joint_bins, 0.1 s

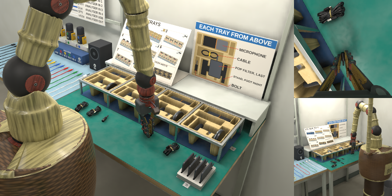R joints 13 26 38 104 -9 5 -71, 491 -111 17, 10 -4 -99, -92 39 -11, 12. Torso joints 285. Base. Camera -349 -710 825, 69 50 -52, 61 -79 4

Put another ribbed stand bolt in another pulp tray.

128 127 127 129 129 128 127 0 128 128 128 128
